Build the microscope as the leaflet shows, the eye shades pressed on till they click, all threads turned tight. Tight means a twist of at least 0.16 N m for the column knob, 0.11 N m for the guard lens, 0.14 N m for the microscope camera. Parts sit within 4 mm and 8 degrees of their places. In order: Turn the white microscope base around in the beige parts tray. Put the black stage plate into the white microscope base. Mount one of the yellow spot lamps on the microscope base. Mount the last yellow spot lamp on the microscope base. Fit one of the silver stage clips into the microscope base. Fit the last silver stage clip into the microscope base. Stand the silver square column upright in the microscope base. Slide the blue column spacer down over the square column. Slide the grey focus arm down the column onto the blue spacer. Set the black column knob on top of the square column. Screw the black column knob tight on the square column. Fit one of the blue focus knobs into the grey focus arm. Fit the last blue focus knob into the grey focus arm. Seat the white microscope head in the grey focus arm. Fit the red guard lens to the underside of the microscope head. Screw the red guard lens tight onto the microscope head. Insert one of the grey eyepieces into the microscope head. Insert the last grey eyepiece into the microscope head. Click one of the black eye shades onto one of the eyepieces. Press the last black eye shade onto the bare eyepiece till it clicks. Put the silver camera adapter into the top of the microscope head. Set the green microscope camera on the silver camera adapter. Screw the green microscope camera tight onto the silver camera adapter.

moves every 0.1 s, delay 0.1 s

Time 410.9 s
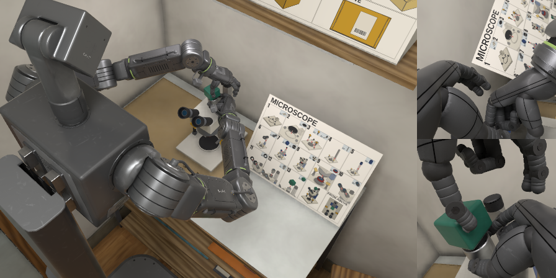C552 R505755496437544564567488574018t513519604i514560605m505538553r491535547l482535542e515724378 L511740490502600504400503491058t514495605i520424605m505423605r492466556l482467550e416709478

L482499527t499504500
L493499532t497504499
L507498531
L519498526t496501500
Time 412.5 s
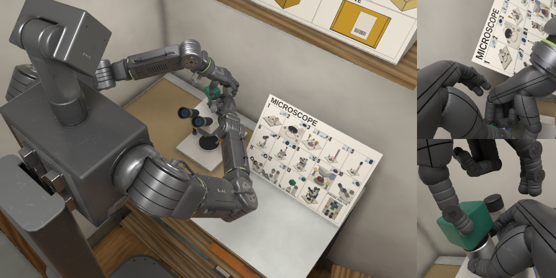C552 R505755496437544564567488573017t514519604i512560605m505538553r491536547l482535542e515724378 L511741490502600504400502490059t515495605i520423605m505423605r492466556l482467550e415709478

L486499529t498505499
Rt502531488 L498499532t497504499
L511498529t496502499
L521497523t496500500
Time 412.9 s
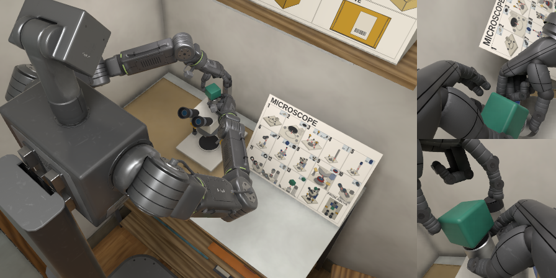C552 R505755496437544564567488573017t514519604i512561605m505538553r491536547l482535542e516724378 L506741500502600503400502490065t515501604i520423605m505423605r492466556l482467550e410708481

L529497510t496498500
L533498499
L530498486t499496500
L523499476t501496501
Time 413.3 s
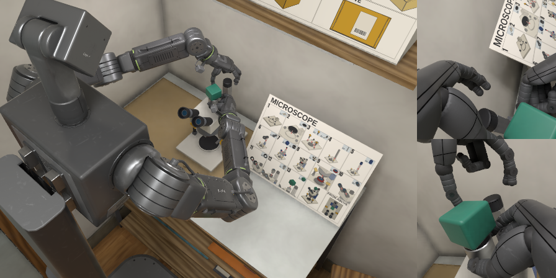C552 R505755496437544564567488573017t514519604i512560605m505538553r491536547l482535542e516724377 L516740504502600503400502491065t510501604i520423605m505423605r492466556l482467550e420704480

L511499468
L499500465t503498501
L485501469t505499500e483510501
Rt502532487 L475501476t505501500
